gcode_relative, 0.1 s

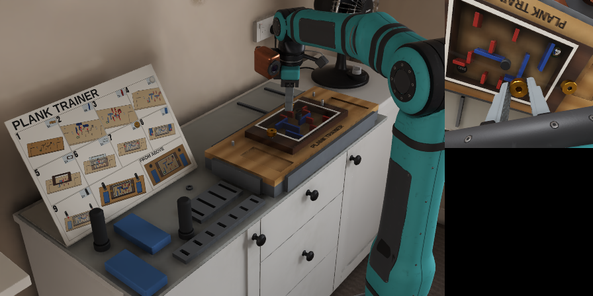R 592 -58 142, 0 1 -100, -85 53 1, 27. Camera -563 661 792, 79 -35 -50, -42 -91 -3

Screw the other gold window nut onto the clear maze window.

G91 G1 X7.5 Y-22.3 Z1.4 A0.0 B0.0 C3.8 S0.2
